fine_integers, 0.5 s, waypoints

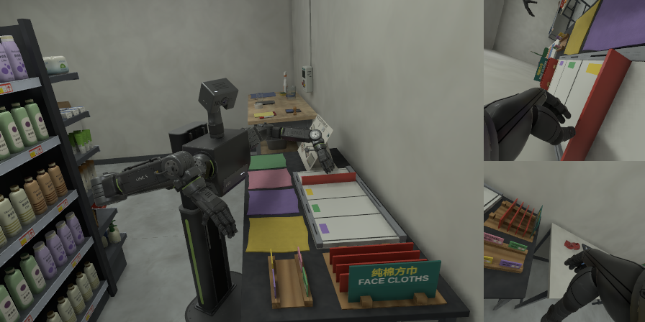R 358 -440 317, 0 0 -100, 100 0 0, 81, tips 13 -10 103, 18 89 104, 3 90 105, -11 90 102, -24 88 86. L 380 489 96, 42 4 -91, -31 94 -11, 14, tips 13 -27 104, 18 -53 105, 3 -53 105, -11 -53 102, -24 -55 92. Base. Camera 820 -987 782, -52 77 -37, 85 52 -10
35764,-44044,31730,-22199,-22208,22,8060,1252,-1035,10329,1775,8898,10427,330,8962,10528,-1055,8990,10218,-2368,8784,8576,38031,48923,9589,-4591,26681,-490,1379,1279,-2653,10441,1781,-5265,10548,297,-5319,10521,-1071,-5329,10206,-2357,-5510,9162,0,0,0

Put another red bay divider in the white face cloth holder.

35810,-44070,31703,-22201,-22210,10,8060,1252,-1034,10329,1776,8898,10428,330,8961,10529,-1056,8989,10218,-2368,8783,8577,45451,30359,12213,-4543,26610,-191,1474,1273,-2598,10461,1794,-5296,10559,298,-5289,10491,-1073,-5321,10209,-2354,-5496,9161,-14,-17,0
